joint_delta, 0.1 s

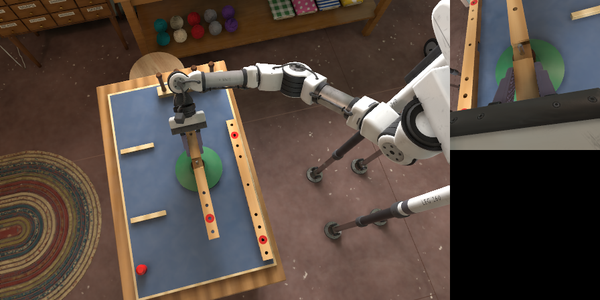R joints 63 70 -71 65 -63 98 -87, 780 -165 84, -1 80 -60, 100 1 0, 32. Torso joints 636. Base. Camera 756 177 1062, -7 -31 -95, -97 22 0

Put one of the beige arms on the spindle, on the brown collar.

R499496498496498499495468
